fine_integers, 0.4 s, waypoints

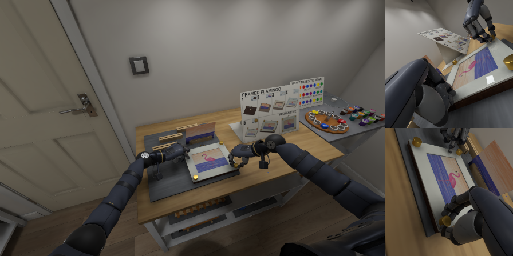R 458 -345 45, 0 0 -100, 71 71 0, 14, tips 15 32 125, 24 62 126, 6 61 125, -10 40 65, -21 39 59. L 572 -129 38, 13 -59 -80, -16 78 -61, 0, tips 21 -44 80, 17 -48 124, 6 -43 75, -10 -40 66, -22 -39 60. Base. Camera 126 -23 647, 72 -21 -66, -28 -96 0
45779,-34523,4496,12017,28993,43,1419,1499,3200,12456,2377,6156,12579,623,6081,12518,-970,4020,6549,-2120,3907,5895,57239,-12891,3802,-2974,28977,-9784,0,2133,-4382,8031,1711,-4768,12448,579,-4343,7453,-1026,-3990,6645,-2199,-3890,5987,0,0,0

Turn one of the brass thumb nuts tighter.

45971,-34580,4296,14164,28094,52,33,1789,5481,11625,2177,4856,12179,585,5019,12077,-964,3992,6041,-2012,4009,5496,57243,-12612,2128,-2957,29260,-9314,0,2134,-4385,8026,2013,-3480,11950,577,-4343,7445,-1038,-4020,6665,-2230,-3909,6052,15,-2,0
